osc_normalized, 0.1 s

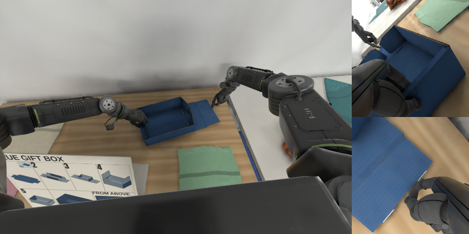R 541 -300 42, -69 0 -73, 69 31 -65, 0, tips 28 66 79, 23 93 102, 4 34 54, -8 32 50, -18 31 46. L 458 133 63, 0 -1 -100, -5 100 -1, 3, tips 13 -32 104, 17 -49 105, 3 -47 105, -11 -45 101, -23 -43 91. Base. Head -6 57. Camera 122 -8 648, 54 -5 -84, -10 -99 0

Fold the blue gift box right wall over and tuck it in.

[-0.002, 0.002, 0.020, 0.007, 0.000, 0.000, 1.00, 0.000, 0.000, 0.000, 0.000, 0.000, 0.000, 0.000, 0.000, 0.000, 0.000, 0.000, 0.000, 0.000, 0.000, 0.000, 0.003, 0.000, 0.000, 0.013, 0.004, 0.000, 1.00, 0.000, 0.000, 0.000, 0.000, 0.000, 0.000, 0.000, 0.000, 0.000, 0.000, 0.000, 0.000, 0.000, 0.000, 0.000, 0.000, 0.000, 0.000, 0.000, 0.000]
